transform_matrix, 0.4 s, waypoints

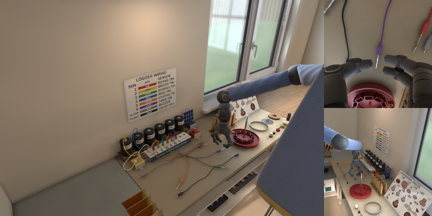R 672 -270 54, 1 -7 -100, 100 10 0, 23, tips 0 -23 158, 15 22 160, -15 22 160. Base. Camera -91 650 937, 76 -45 -46, -52 -85 -3
matrix: -0.095 0.995 0.011 0.672 0.993 0.095 -0.070 -0.270 -0.070 0.004 -0.998 0.054; gripper: 0.023; thumb: 0.000 -0.023 0.158; index: 0.015 0.022 0.160; middle: -0.015 0.022 0.160
base: 0.000 0.000 0.000

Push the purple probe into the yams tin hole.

matrix: -0.095 0.995 0.011 0.672 0.993 0.096 -0.069 -0.247 -0.070 0.004 -0.998 0.023
